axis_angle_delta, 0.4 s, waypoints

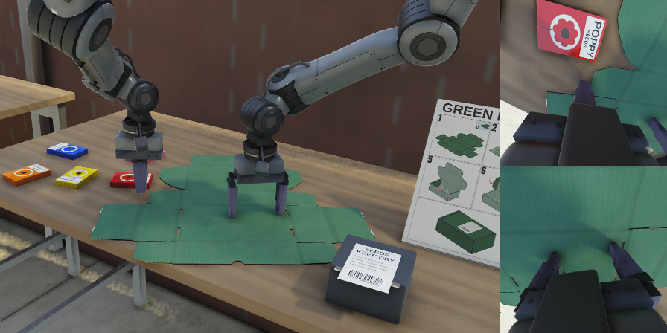R 367 3 15, 0 0 -100, 1 -100 0, 94. L 479 240 31, 0 0 -100, -16 -99 0, 0. Base. Camera -575 251 525, 90 -22 -39, -22 -98 5

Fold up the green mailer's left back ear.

right position: -0.3 -0.3 -1.2; gripper: 9.4
left position: -0.2 -0.3 -1.8; rotation: 0.36 -0.07 0.93 0.1
base: 0.0 0.0 0.0
